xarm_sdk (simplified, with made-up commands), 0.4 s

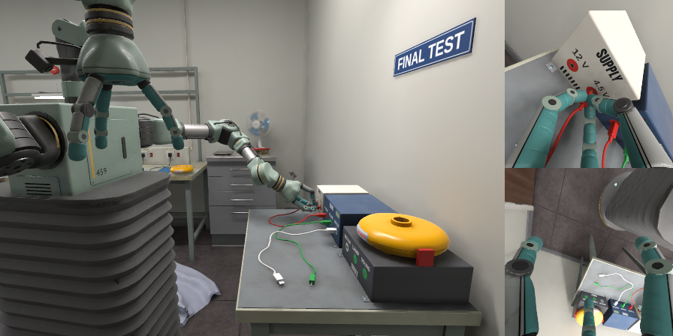R 332 -259 351, 0 0 -100, 0 100 0, 142, tips 0 -82 147, 71 41 147, -71 41 147. L 649 396 53, 81 22 -54, 55 0 83, 3, tips 0 4 144, 11 -5 146, -11 -4 146. Base. Camera 602 -616 386, -19 97 -18, 98 19 -1
right.set_servo_cartesian([332.2, -258.8, 351.3, -180.0, -0.1, 180.0])
right.set_gripper_position(850)
right.move_thumb(0.0, -81.8, 146.7)
right.move_index(70.7, 40.8, 146.7)
right.move_middle(-70.7, 40.8, 146.7)
left.set_servo_cartesian([648.9, 395.8, 53.0, 123.0, -6.9, 100.6])
left.set_gripper_position(15)
left.move_thumb(0.0, 3.7, 144.0)
left.move_index(11.3, -4.8, 145.7)
left.move_middle(-10.9, -4.5, 145.6)
base.move(0.0, 0.0, 0.0)

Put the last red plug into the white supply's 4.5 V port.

right.set_servo_cartesian([333.5, -258.8, 350.9, -180.0, -0.1, 180.0])
left.set_servo_cartesian([654.3, 399.0, 52.3, 123.2, 4.5, 100.6])
left.set_gripper_position(72)
left.move_thumb(0.0, -3.9, 139.3)
left.move_index(-18.6, 5.6, 124.7)
left.move_middle(19.1, 5.7, 123.7)
base.move(0.1, 0.0, 0.0)
